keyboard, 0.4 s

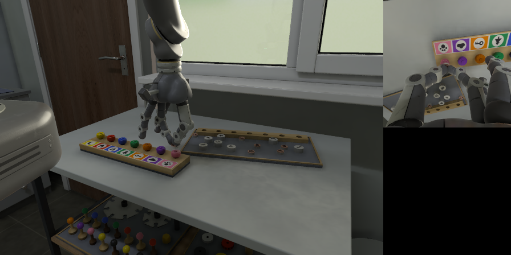R -56 267 647, 0 100 0, -77 0 64, 0, tips 0 -11 175, 30 95 176, 0 10 178, -30 95 176. Base. Camera 351, -1 35 94, 100 2 0

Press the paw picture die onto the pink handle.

> f3
